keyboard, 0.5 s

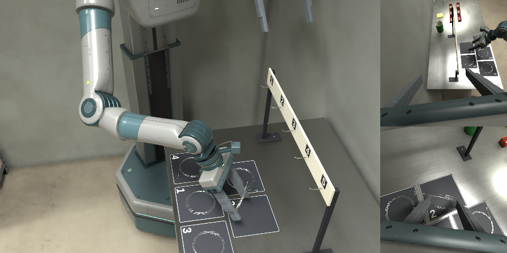R 120 933 708, 47 87 -18, -36 0 -93, 75. L 271 563 1077, 20 83 -52, -96 7 -26, 128. Camera 976, -1 67 75, 100 2 0

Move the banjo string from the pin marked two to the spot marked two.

R> d17 f18 s6 x1
